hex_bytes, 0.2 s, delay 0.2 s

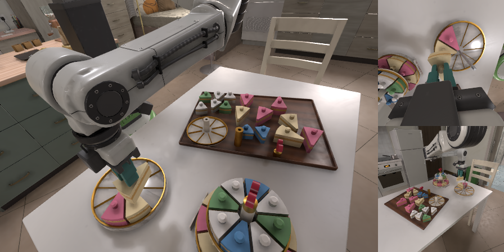R -165 314 210, 0 100 0, -82 0 57, 16. Base. Camera 484, -7 66 75, 99 10 0

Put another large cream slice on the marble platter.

8D69AD8968027F084DE02800800800
